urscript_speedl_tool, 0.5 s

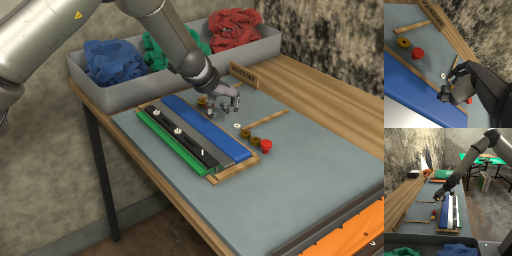R 58 519 806, -1 100 -1, 88 2 48, 12, tips 14 22 91, 14 57 92, 6 36 62, -9 34 55. Base. Camera 582, -2 57 82, 100 3 0

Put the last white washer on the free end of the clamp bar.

speedl(in_tool([-0.018, 0.063, 0.036, -0.01, 0.00, -0.50]), a=5)
rq_move(217)
set_thumb([0.000, 0.000, 0.000])
set_index([0.000, 0.000, 0.000])
set_middle([0.000, 0.000, 0.000])
set_ring([0.000, 0.000, 0.000])
set_base([0.000, 0.000, 0.000])
